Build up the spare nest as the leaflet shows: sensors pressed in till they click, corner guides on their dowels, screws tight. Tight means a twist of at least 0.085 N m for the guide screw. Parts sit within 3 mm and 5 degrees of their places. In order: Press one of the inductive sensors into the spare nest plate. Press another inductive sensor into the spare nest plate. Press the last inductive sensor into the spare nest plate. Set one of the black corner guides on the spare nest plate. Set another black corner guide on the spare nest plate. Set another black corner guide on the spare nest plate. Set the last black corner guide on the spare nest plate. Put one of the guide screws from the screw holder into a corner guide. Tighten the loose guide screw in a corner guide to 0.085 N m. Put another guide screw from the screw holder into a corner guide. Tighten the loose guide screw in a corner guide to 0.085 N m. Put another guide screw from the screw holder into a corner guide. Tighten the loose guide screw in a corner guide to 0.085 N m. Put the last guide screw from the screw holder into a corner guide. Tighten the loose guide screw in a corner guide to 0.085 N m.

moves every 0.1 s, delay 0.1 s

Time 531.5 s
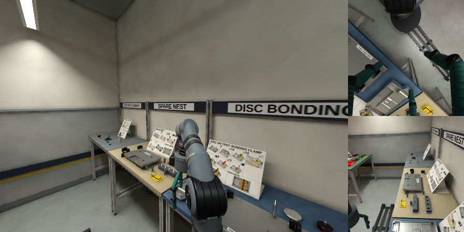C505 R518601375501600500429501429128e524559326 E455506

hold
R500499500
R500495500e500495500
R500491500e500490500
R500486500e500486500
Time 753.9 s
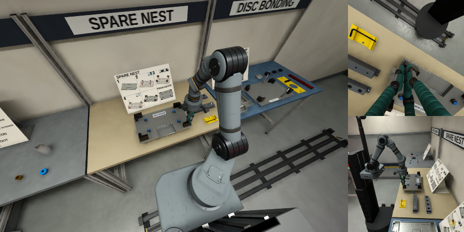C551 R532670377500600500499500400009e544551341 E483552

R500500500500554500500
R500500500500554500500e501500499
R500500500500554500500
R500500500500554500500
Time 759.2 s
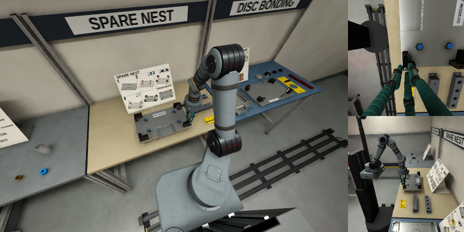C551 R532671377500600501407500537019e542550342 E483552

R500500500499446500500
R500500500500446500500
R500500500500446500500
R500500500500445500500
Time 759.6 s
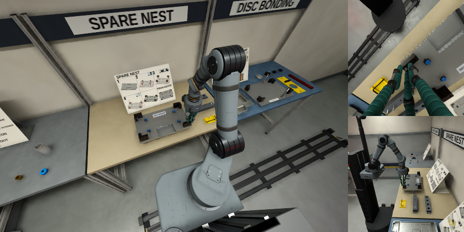C551 R532671377500600501410500457019e543551341 E483552

R500500500500445500500
R500500500500446500500
R500500500500446500500
R500500500500446500500
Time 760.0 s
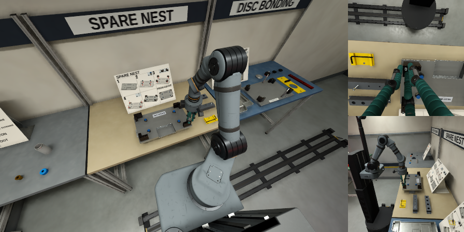C551 R532670377500600501471501404019e544551341 E483552

R500500500500446500500
R500500500500446500500
R500500500500446500500
R500500500500450499500
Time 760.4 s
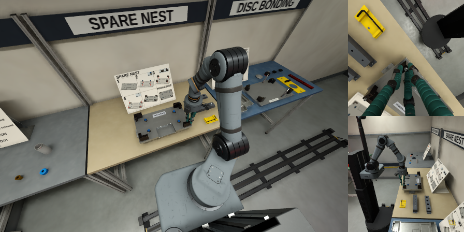C551 R532671377500600500551500414019e545552341 E483552

R500500500500469500500
R500500500500489500500
hold
hold
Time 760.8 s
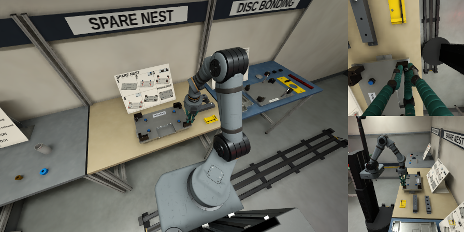C551 R532671377500600500585500447019e545552341 E483552

R500500500500504500481
R500500500500512500500
R500500500500529500500e502502499
R500500500500546500500
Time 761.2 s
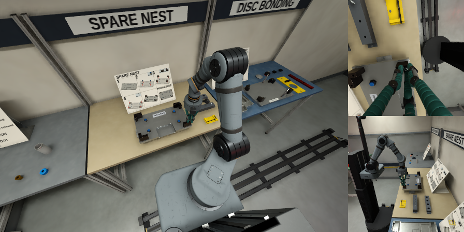C551 R532671377500600500580500441012e545552341 E483552

R500500499500553500500
R500500500500554500500
R500500500500554500500
R500500500500554501500
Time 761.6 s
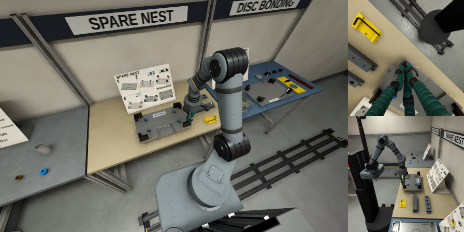C551 R532671377501600500529500404009e545552340 E483552

R500500500500554501500
R500500500500555500500
R500500500500554500500
R500499500500554500500
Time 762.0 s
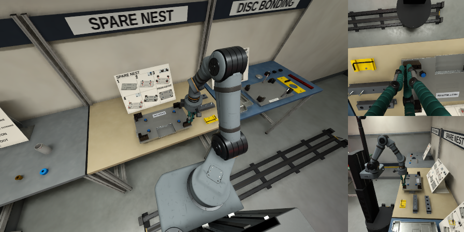C551 R532671377500600501440501420009e544551341 E483552

R500499500500555500500
R500499500500554501500
R500500500500554501500
R500500500500554500500
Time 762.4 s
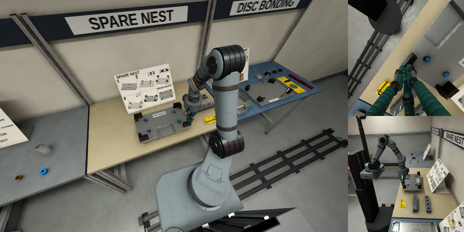C551 R532671377500600500401500489009e543551342 E483552

R500499500500554500500
R500499500500554500500
R500499500500554500500
R500499500500552500500e499500500
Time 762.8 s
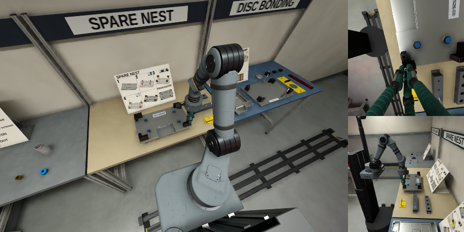C551 R532671376500600500425500566009e541550342 E483552

R500499500500539500500
R500499500500525500500
R500499500500519500500
R500499500500518500500
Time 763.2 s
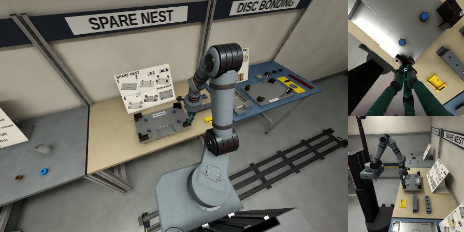C551 R532671377500600500475500597009e541550342 E483552

R500499500500518500500
R500499500500518500500
R500499500500517500500
R500499500500517500500
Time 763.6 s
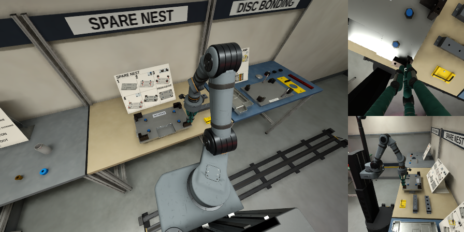C551 R532671376500600501503499600009e540549342 E483552

R500499500500518500500
R500499500500518500500
R500499500500518500500
R500499500500520500500
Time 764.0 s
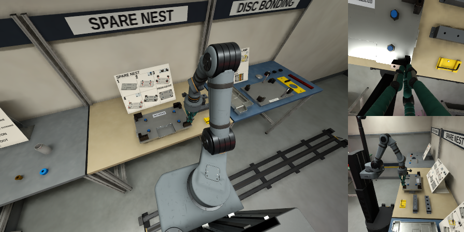C551 R532671376500600501529499596009e539549343 E483552

R500499500500533500500
R500499500500546500500
R500499500500553500500
R500499500500550500500
